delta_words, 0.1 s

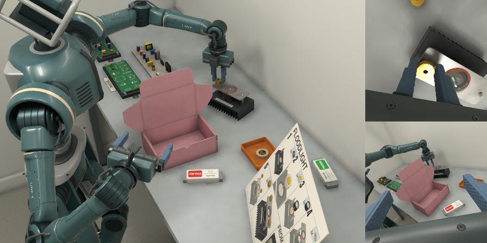R -148 874 1043, 31 12 94, 94 12 -33, 110. L 63 1158 1746, 0 100 -1, 89 -1 -46, 27. Base. Camera 1267, -4 61 79, 100 7 0

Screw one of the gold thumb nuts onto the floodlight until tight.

R left 1 L left 3 down 1 cw 27 tipright 1 close 26 B500500500
